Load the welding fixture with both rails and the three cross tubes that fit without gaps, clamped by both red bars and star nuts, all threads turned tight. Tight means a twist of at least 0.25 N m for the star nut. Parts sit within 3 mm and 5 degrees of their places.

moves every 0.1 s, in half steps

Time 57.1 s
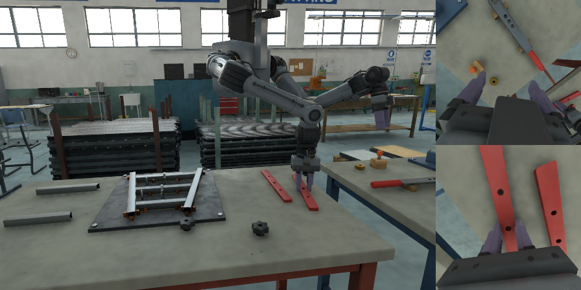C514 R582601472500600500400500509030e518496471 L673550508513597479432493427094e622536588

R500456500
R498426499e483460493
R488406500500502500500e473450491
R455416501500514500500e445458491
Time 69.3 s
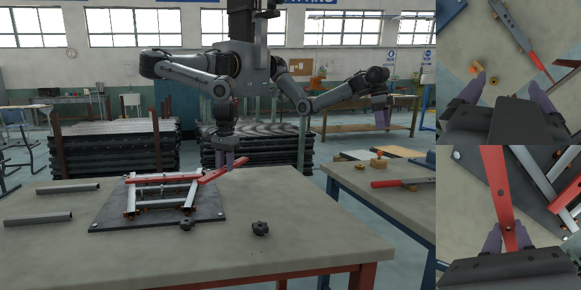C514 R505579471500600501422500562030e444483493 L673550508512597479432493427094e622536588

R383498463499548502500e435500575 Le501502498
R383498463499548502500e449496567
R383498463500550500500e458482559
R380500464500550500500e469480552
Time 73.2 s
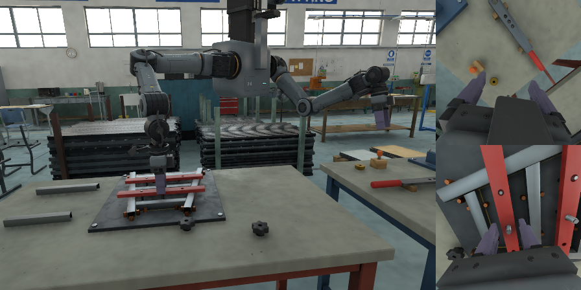C514 R452589454500600500487500599045e429482513 L673550508513597479432493427094e622536588

R524442463500480500500
R541454438500466500500
R555486414500452500500
R562512404500446500505
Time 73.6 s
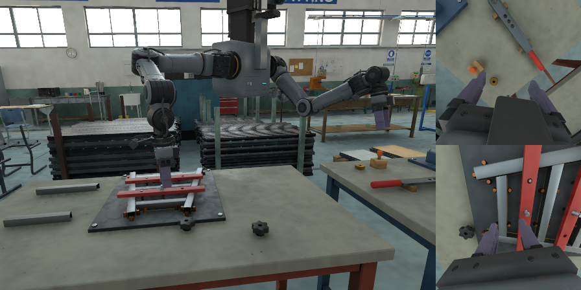C514 R459580444500600500468500595045e435481503 L673550508513597479432493427094e622536588

R563524402500446500500
R561530406499448502508
R558532411499450502500
R546528427500458500500
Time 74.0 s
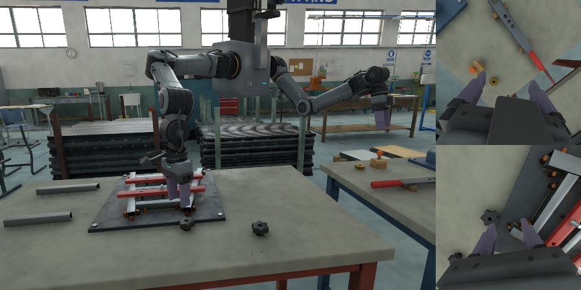C514 R474587421500600501429499571053e455486484 L673550508513597479432493427094e622536588

R532518449500472500500
R517510471499484502500
hold
hold
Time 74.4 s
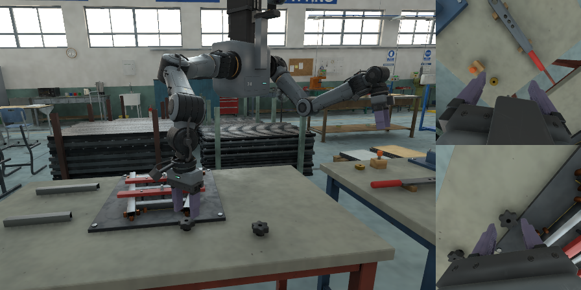C514 R479590413500600501419499559053e465489478 L673550508513597479432493427094e622536588

R498500499498500499500
hold
hold
R498520499
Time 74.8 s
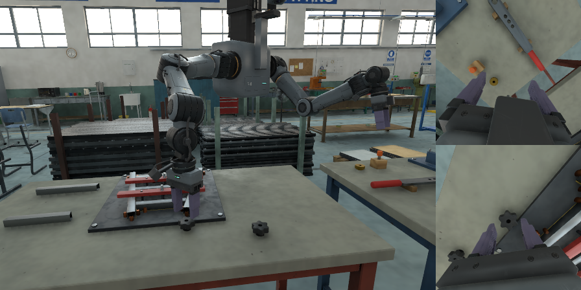C514 R479590413500600500419500559053e464489478 L673550508513597479432493427094e622536588

R498540499e518508490
R501546503
R503540499500500500460
R498526499500502500460
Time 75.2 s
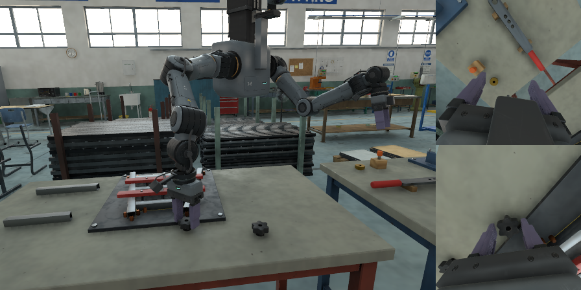C514 R479599413500600500420500559053e469492477 L673550508513597479432493427094e622536588

R500508500500500500460
hold
R505504496498500499460
R505504496498500499490
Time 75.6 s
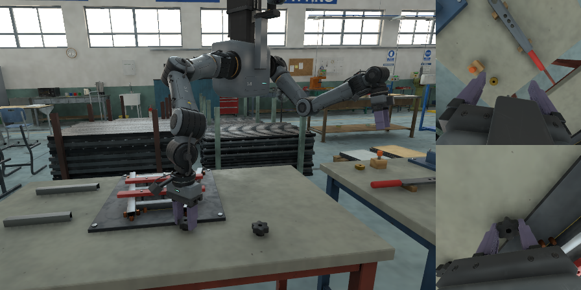C514 R478599413499600501420499560042e469493476 L673550508513597479432493427094e622536588

R504500498498498499490
R503482499498498499490
R502454501
R497422501
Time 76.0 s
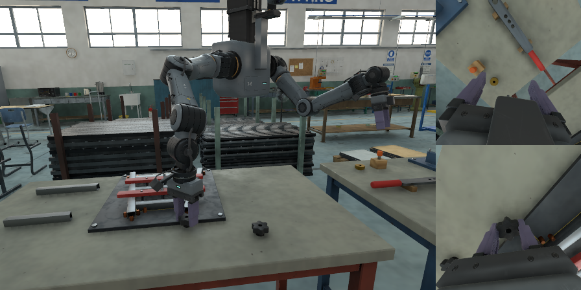C514 R479595413500600500419500559042e467490477 L673550508513597479432493427094e622536588

R495404509500492500500
R483418541500464500500
R468444577502434501500
R457472600502416501500
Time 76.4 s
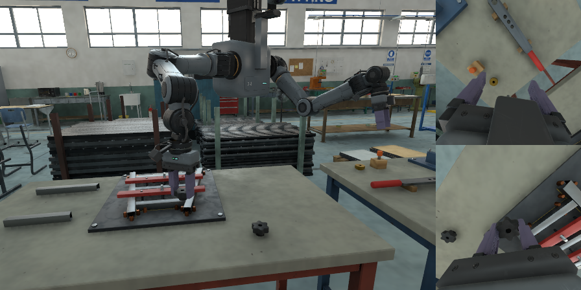C514 R475577422499600499407500536042e451484487 L673550508512597479432493427094e622536588

R456492606503408499500
R456500609503406499500
R456500609501406498500
R455500608501406498500
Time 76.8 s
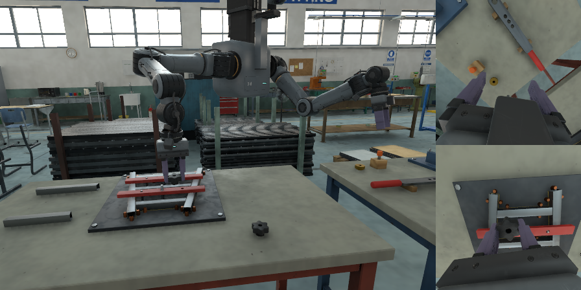C514 R465576445500600500406499466042e434480506 L673550508512597479432493427094e622536588

R453500607502406501500
R455500608502408501500e457466593
R455500608503408499500e464466595
R457502604501408498500e474460594
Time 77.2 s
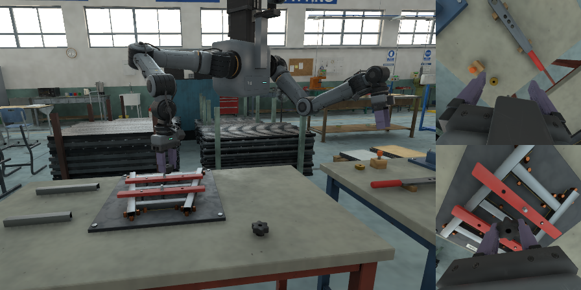C514 R455576469499600500452499412042e424472526 L673550508513597479432493427094e622536588

R459504597501414498500e484462581
R473518565503442499500e491480546
R487532530500474500500
R498522508500492500500
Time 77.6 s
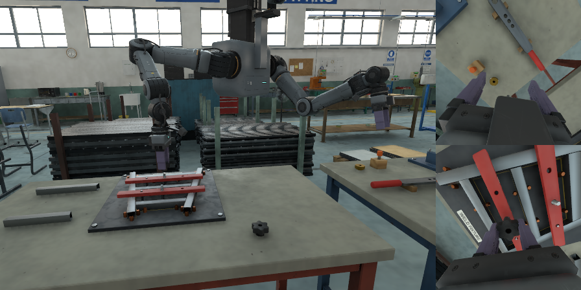C514 R449580484500600500495500400042e422468538 L673550508513597479432493427094e622536588

hold
hold
R497500501500500500500
hold
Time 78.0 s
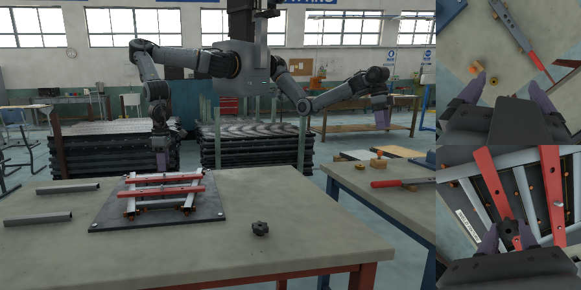C514 R449581484500600500496500400042e422468537 L673550508513597479432493427094e622536588

R497504501
R500508500
R500510500
R500512500
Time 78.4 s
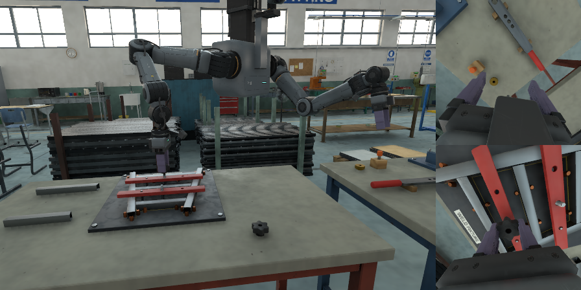C514 R449583484500600500496500400042e422468537 L673550508513597479432493427094e622536588

R500514500
R497514501
R497514501
R497512501
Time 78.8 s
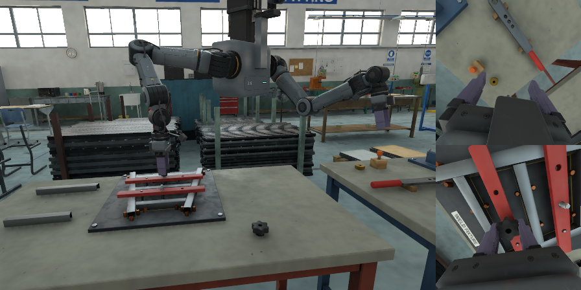C514 R449586484500600500495500400042e422469535 L673550508513597479432493427094e622536588

R497508501
R497506501500508500500
R497506501500548500500e497518510
R497506501500592500500
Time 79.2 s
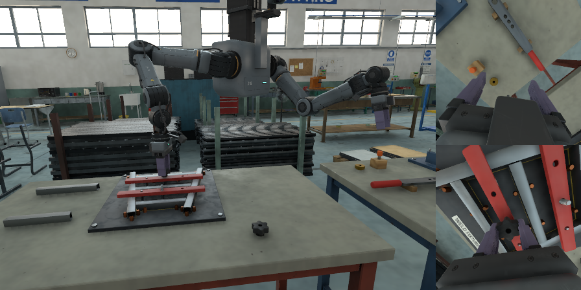C514 R449586484500600500480500402042e422471536 L673550508513597479432493427094e622536588

R497506501499610502500e495530513
R497506501500614500500e495532513
R497506501500616500500e494532518
R497506501500616500500
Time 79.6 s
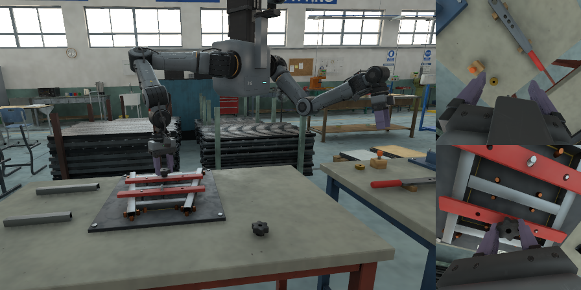C514 R449586484500600500413500451042e420477540 L673550508513597479432493427094e622536588

R497506501500614500500e498530511
R497506501500614500500e497534512
R497506501500616500500e498536515
R497506501500616500500e500510500
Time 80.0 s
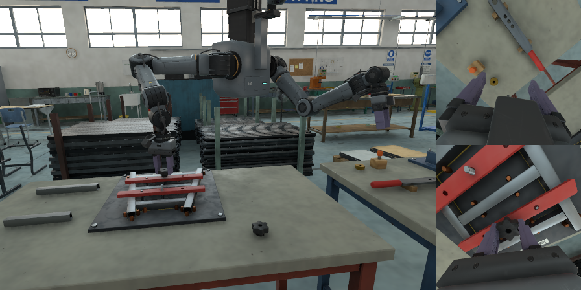C514 R449586484500600500406500535042e420483543 L673550508513597479432493427094e622536588

R497506501500614500500
R497506501500614500500
R497506501500616500500e499500497
R497506501500616500500
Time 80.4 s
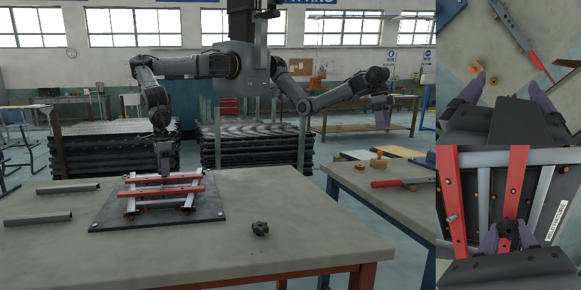C514 R449586484500600500466500594042e420483543 L673550508513597479432493427094e622536588

R497506501500614500500e500496496
R497506501500616500500
R497506501500616500500
R497506501500616500500e500504500
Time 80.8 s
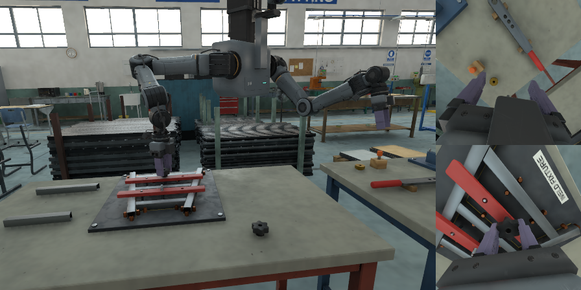C514 R449586484500600500551500586042e420484543 L673550508513597479432493427094e622536588

R497504501500614500500
R497504501500614500500e499496497
R497504501500616500500
R497504501499616502500
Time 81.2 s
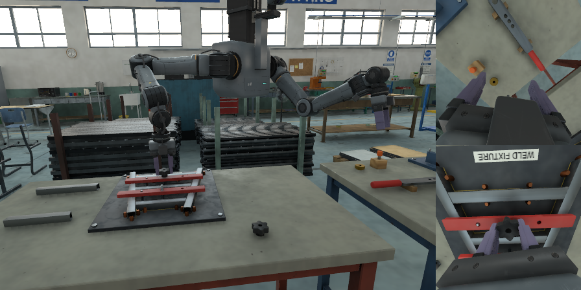C514 R449586484500600500599500517042e420483543 L673551508513597479432493427094e622536588

R497504501499614502500e500498496
R497504501500606500500
R497504501500568500500
hold
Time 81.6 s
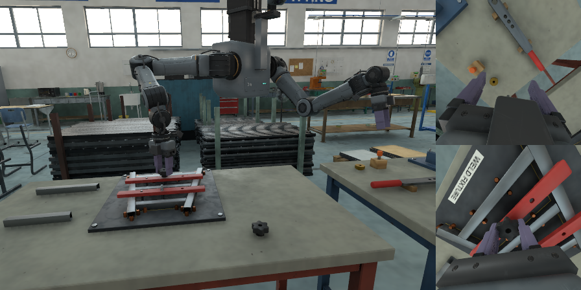C514 R449586484500600500586500448042e420484543 L673550508513597479432493427094e622536588

hold
hold
R497504501499502502516
hold
hold
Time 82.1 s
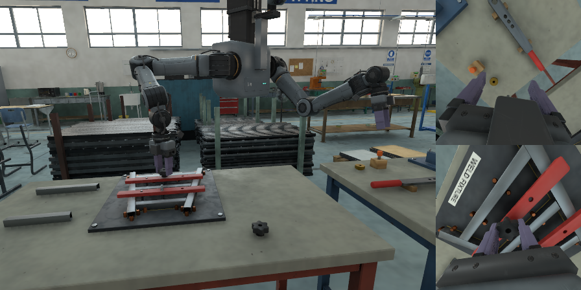C514 R449586484500600500584500446042e420484543 L673550508513597479432493427094e622536588

hold
R497504501500500500500
hold
R501500498500474500500
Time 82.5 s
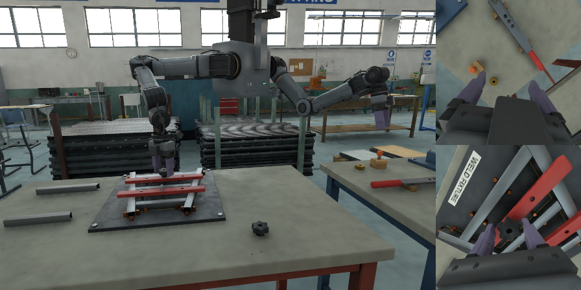C514 R448587485500600500584500446058e420484543 L673550508513597479432493427094e622536588

R500500500500428500500e501484491
R500500500500396500500
R500500500500388500500e503472483
R500500500500388500500
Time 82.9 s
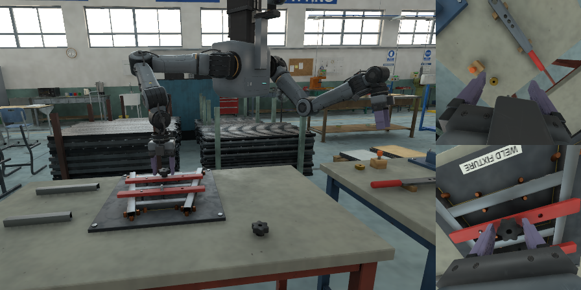C514 R448587484500600500599500513058e420479540 L673550508513597479432493427094e622536588

R500500500500386500500e504476486
R500500500500386500500
R500498500500388500500e504476489
R500500500500388500500
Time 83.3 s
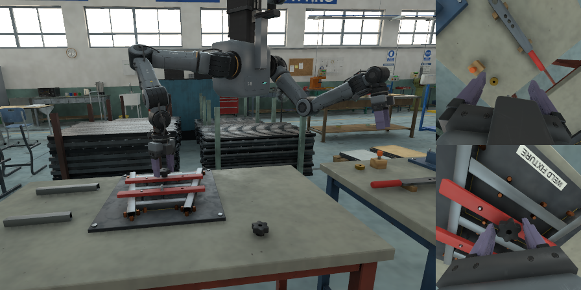C514 R448587485500600500554500584058e421473537 L673550508513597479432493427094e622536588

R500500500500386500500
R500500500500386500500e506476485
R500500500500388500500
R500500500500388500500
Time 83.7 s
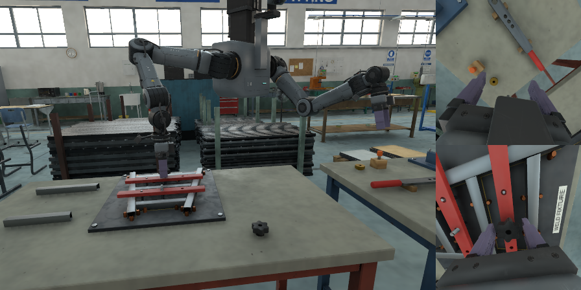C514 R448587485500600500470500595058e423467533 L673550508513597479432493427094e622536588

R500500500500388500500e507478483
R500500500500386500500
R500500500500386500500e509480485
R500500500500388500500
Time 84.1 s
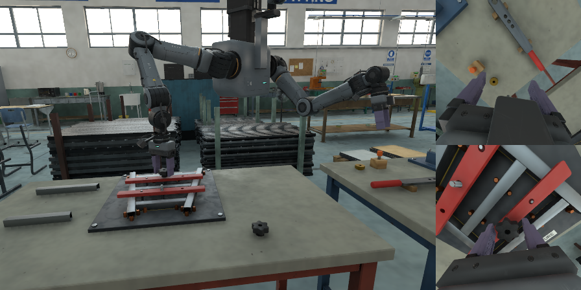C514 R448587485500600500408499538058e425462529 L673550508513597479432493427094e622536588

R500500500500388500500
R500500500500388500500e510480483
R500500500500386500500
R500500500500386500500e512482484
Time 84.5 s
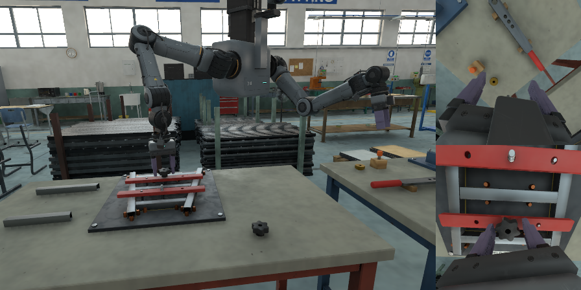C514 R448587485499600500411499454058e428457525 L673550508513597479432493427094e622536588

R500500500501388498500
R500500500501388498500e512486484
R500500500500388500500
R500500500500414500460
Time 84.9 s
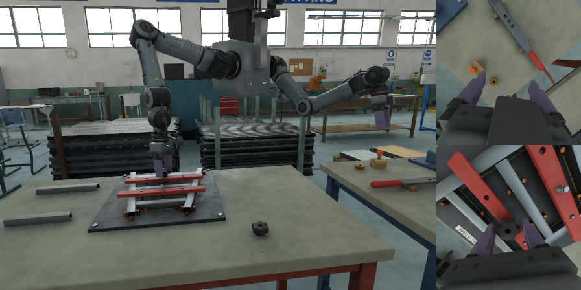C514 R449587484500600500478500402058e431454521 L673550508513597479432493427094e622536588

R500500500500460500460
R498500499500490500460
R500500500
hold
hold
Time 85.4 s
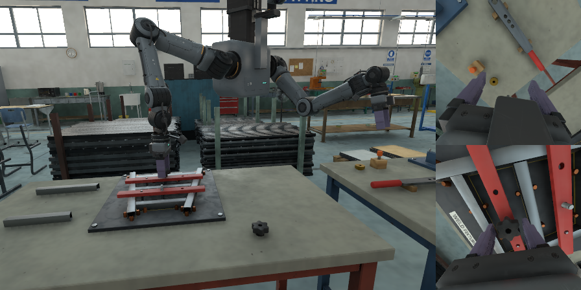C514 R449587485500600500496500400058e432453519 L673550508513597479432493427094e622536588

hold
hold
R500500500500500500460
R500500500500500500460
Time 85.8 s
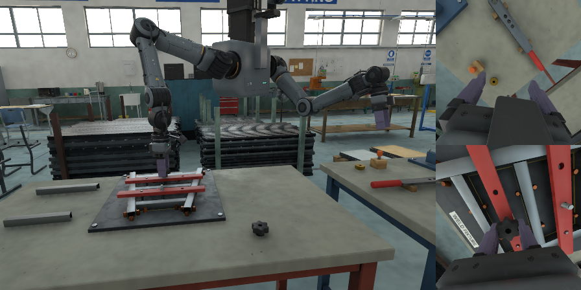C514 R449587484500600500496500400042e432453519 L673550508513597479432493427094e622536588

R500500500500500500490
R500500500500500500490
R500500500500526500490e495506509
R500500500500572500500
R500500500500604500500e486514520
